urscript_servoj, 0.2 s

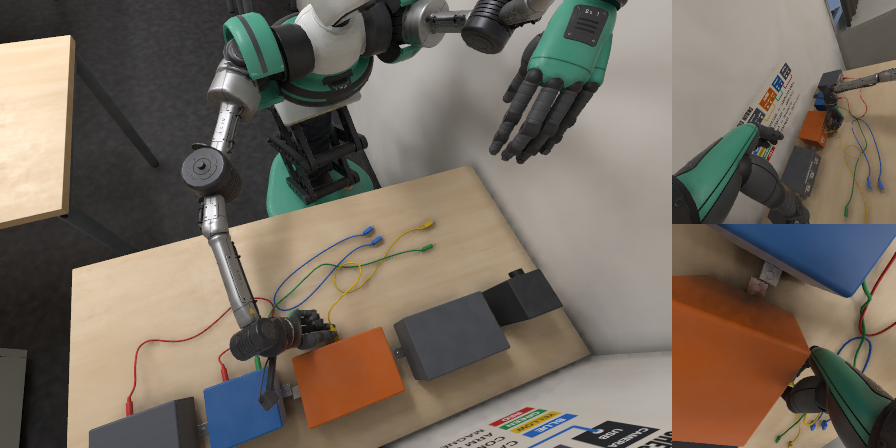R joints 94 43 -75 40 -66 86 -69, 689 -308 800, 32 89 -34, -30 -24 -92, 5, tips 19 54 118, 22 74 128, 4 74 125, -9 33 68, -20 33 62. L joints 130 5 -46 45 81 -97 -5, 592 -11 1221, 4 -7 -100, -61 79 -8, 96, tips 15 12 123, 21 -106 124, 4 -106 125, -13 -107 122, -28 -104 102. Torso joints 127. Base. Camera 741 -380 1516, -36 26 -90, 49 87 6
servoj([1.6437, 0.7448, -1.3066, 0.6952, -1.1590, 1.4945, -1.2014]) # right
rq_move(243) # right
set_thumb([0.019, 0.054, 0.118]) # right
set_index([0.022, 0.074, 0.128]) # right
set_middle([0.004, 0.074, 0.125]) # right
set_ring([-0.009, 0.033, 0.068]) # right
set_little([-0.020, 0.033, 0.062]) # right
servoj([2.2749, 0.0880, -0.8101, 0.7940, 1.4137, -1.6970, -0.0960]) # left
rq_move(0) # left
set_thumb([0.015, 0.012, 0.123]) # left
set_index([0.021, -0.106, 0.124]) # left
set_middle([0.004, -0.106, 0.125]) # left
set_ring([-0.013, -0.107, 0.122]) # left
set_little([-0.028, -0.104, 0.102]) # left
set_torso([0.127])
set_base([0.000, 0.000, 0.0000])

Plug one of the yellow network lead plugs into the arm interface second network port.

servoj([1.6456, 0.6859, -1.2923, 0.5753, -1.1382, 1.5217, -1.2576]) # right
rq_move(255) # right
set_thumb([0.018, 0.061, 0.114]) # right
set_index([0.021, 0.064, 0.126]) # right
set_middle([0.004, 0.071, 0.126]) # right
set_ring([-0.010, 0.033, 0.067]) # right
set_little([-0.019, 0.034, 0.063]) # right
servoj([2.2775, 0.0828, -0.8113, 0.7810, 1.4129, -1.6949, -0.1025]) # left
set_base([0.000, 0.000, 0.0003])
